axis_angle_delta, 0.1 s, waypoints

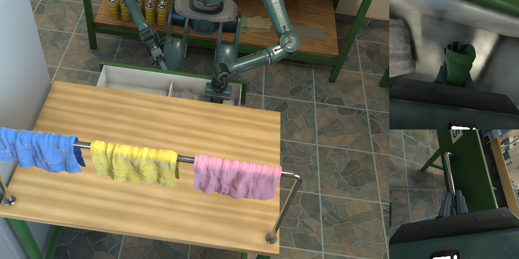R 283 -131 696, 68 57 -46, 56 0 83, 12. L 429 106 689, 1 0 -100, 1 100 0, 25. Base. Camera 1755 58 2210, -61 -2 -79, -11 99 7

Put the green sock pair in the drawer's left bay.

right gripper: 0.0
left position: -0.1 -0.9 -0.6; rotation: -0.05 0.02 1.00 0.5; gripper: 2.5
base: -0.1 0.0 0.0
